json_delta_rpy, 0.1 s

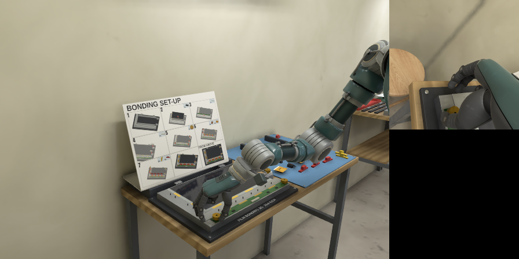R 601 1 50, 13 1 -99, 99 6 13, 40, tips 15 18 125, 24 73 125, 6 74 125, -10 40 66, -22 39 60. Base. Camera 694 796 565, -5 -95 -30, -100 5 1

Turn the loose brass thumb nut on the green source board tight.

{"arm": {"position": {"x": 6.3, "y": -1.6, "z": -0.1}, "grip": 0.41}}
